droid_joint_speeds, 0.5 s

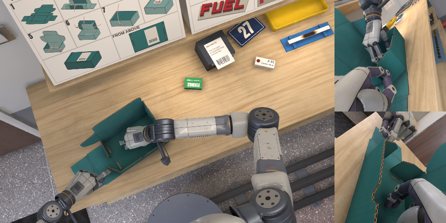R joints 42 33 -73 104 47 -49 -12, 466 -8 17, 18 -2 -98, 25 97 2, 30, tips 16 28 122, 23 68 123, 6 79 125, -10 40 66, -21 39 59. L joints 27 66 -65 106 119 -25 -76, 408 191 13, 11 -30 -95, -33 89 -32, 0, tips 33 -78 95, 30 -108 122, 5 -40 64, -10 -38 59, -22 -38 54. Torso joints 795. Base. Camera 220 -25 1332, 22 -11 -97, -48 -87 -1

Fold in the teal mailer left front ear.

[0.00, 0.00, 0.00, 0.00, 0.00, 0.00, 0.00, 0.50, -0.002, -0.027, 0.002, 0.002, 0.020, 0.007, 0.000, 0.000, 0.000, 0.000, 0.000, 0.000, 0.000, 0.000, 0.000, 0.14, -0.33, -0.03, -0.20, -0.01, -0.22, -0.11, 1.00, 0.000, 0.000, 0.000, -0.003, -0.002, -0.002, 0.000, 0.000, 0.000, 0.000, 0.000, 0.000, 0.000, 0.000, 0.000, -0.001, 0.000, 0.000, 0.000]
